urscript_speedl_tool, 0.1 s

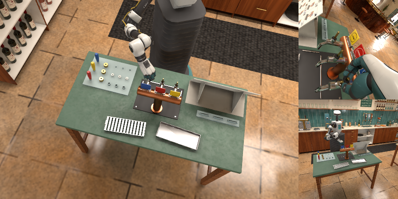R 77 1299 823, 3 100 -3, 66 -4 -75, 14, tips 15 32 124, 24 62 125, 6 61 125, -10 42 58, -22 41 53. Base. Camera 1552, 5 89 45, 100 -6 0

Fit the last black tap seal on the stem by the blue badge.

speedl(in_tool([0.001, -0.003, 0.026, 0.00, 0.00, 0.00]), a=5)
rq_move(255)
set_thumb([0.000, 0.000, 0.000])
set_index([0.000, 0.000, 0.000])
set_middle([0.000, 0.000, 0.000])
set_ring([0.000, 0.000, 0.000])
set_little([0.000, 0.000, 0.000])
set_base([0.000, 0.000, 0.00])
